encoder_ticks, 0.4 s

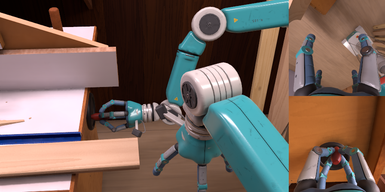R joints 88 25 -133 73 -10 -72 -155, 691 -192 765, 100 1 -3, 2 -78 63, 16, tips 0 -16 121, 14 0 121, 0 14 121, -16 0 121. L joints 93 43 -65 94 -84 98 -20, 477 118 930, 0 0 -100, 0 -100 0, 126, tips 0 73 123, 73 0 123, 0 -73 123, -73 0 123. Torso joints 328. Camera 592 430 1423, -4 -73 -68, -100 5 0
3046,2336,536,2883,1940,1231,280,16,0,-16,121,14,0,121,0,14,121,-16,0,121,3104,2540,1308,3112,1097,3166,1824,126,0,73,123,73,0,123,0,-73,123,-73,0,123,328

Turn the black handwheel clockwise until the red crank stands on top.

3018,2429,643,2937,1862,1246,582,1,0,12,99,-22,0,88,0,-22,87,23,0,84,3105,2540,1308,3113,1097,3167,1825,126,0,73,123,73,0,123,0,-73,123,-73,0,123,328
